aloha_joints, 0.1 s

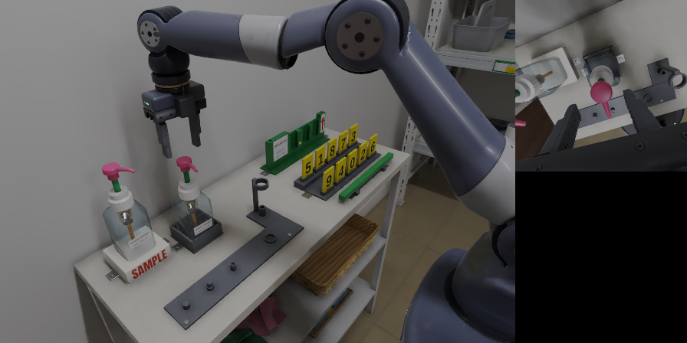R joints -13 51 36 1 92 22, 652 143 1069, 2 2 -100, -15 -99 -2, 58. Torso joints 499. Base. Camera 127 532 1400, 54 -65 -54, -78 -62 -4
[-0.230, 0.895, 0.623, 0.018, 1.602, 0.383, 0.53, 0.499, 0.000, 0.000, 0.000]

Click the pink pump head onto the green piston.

[-0.248, 0.781, 0.744, 0.018, 1.594, 0.400, 0.62, 0.499, 0.000, 0.000, 0.000]
